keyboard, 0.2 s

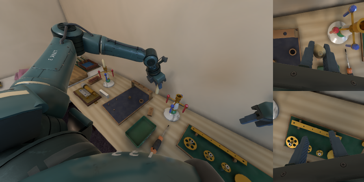R 456 337 189, 6 97 25, 98 0 -22, 44. L 135 352 440, 36 91 20, 46 2 -89, 19. Base. Head 32 42. Camera 577, 0 67 74, 100 0 0

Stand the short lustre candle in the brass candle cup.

L> d33 r19 s21 x19
